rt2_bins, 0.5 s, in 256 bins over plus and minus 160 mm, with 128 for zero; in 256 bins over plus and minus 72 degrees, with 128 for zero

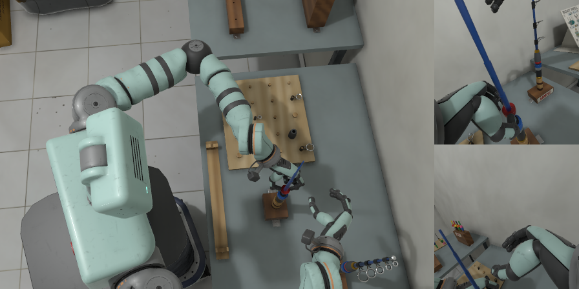R 516 -174 410, 4 86 -50, 100 -5 -1, 38, tips 13 14 104, 18 64 105, 4 65 105. L 487 -98 235, -16 -42 -89, -93 36 0, 11, tips 14 -22 91, 14 -55 91, 5 -37 57. Base. Camera 225 -274 1305, 12 32 -94, 93 -37 0

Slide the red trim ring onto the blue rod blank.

0 128 128 128 128 128 128 134 128 128 128 128 128 128 128 128 128 128 128 104 128 128 128 218 128 130 128 128 125 129 128 128 128 128 128 128
